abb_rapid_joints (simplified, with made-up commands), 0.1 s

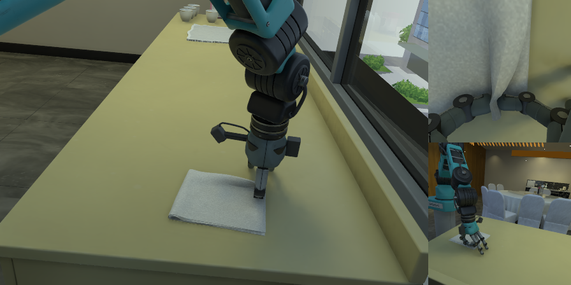R joints 39 59 82 -5 32 -30, 495 -357 2, 13 -2 -99, 99 -10 13, 1, tips 0 -12 106, 19 71 119, 0 4 106, -19 71 119. Camera -99 -272 385, 89 0 -45, 4 -100 8
MoveAbsJ [39.0,59.4,82.5,-4.5,31.6,-30.3], v10, fine, tool0;
g_MoveTo 1.0;
Set_thumb [0.0,-11.8,105.8];
Set_index [19.3,71.3,119.1];
Set_middle [0.0,3.9,106.3];
Set_ring [-19.3,71.3,119.1];

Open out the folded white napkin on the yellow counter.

MoveAbsJ [39.2,59.1,83.2,-4.7,31.0,-30.5], v30, fine, tool0;
g_MoveTo 0.0;
Set_thumb [0.0,-7.8,104.8];
Set_index [19.3,67.1,121.0];
Set_middle [0.0,1.3,105.6];
Set_ring [-19.3,67.1,121.0];
